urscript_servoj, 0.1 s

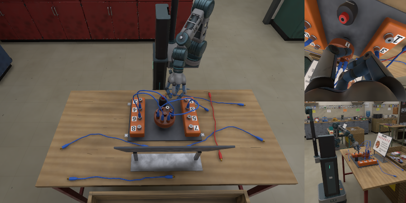R joints 88 41 -2 135 -15 22 -93, -96 -497 165, -6 -45 -89, 89 -43 15, 30, tips 0 -27 157, -15 0 130, 0 22 157, 23 0 97. Torso joints 571. Base. Camera -253 -1186 990, 1 62 -78, 100 -2 0
servoj([1.5295, 0.7170, -0.0379, 2.3604, -0.2555, 0.3908, -1.6175])
rq_move(207)
set_thumb([0.000, -0.027, 0.157])
set_index([-0.015, 0.000, 0.130])
set_middle([0.000, 0.022, 0.157])
set_ring([0.023, 0.000, 0.097])
set_torso([0.571])
set_base([0.000, 0.000, 0.0000])

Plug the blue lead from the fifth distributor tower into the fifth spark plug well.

servoj([1.3608, 0.7039, -0.0460, 2.3438, -0.0934, 0.4819, -1.3278])
set_index([-0.017, 0.000, 0.127])
set_middle([0.000, 0.023, 0.157])
set_ring([0.023, 0.000, 0.099])
set_base([0.000, 0.000, -0.0001])
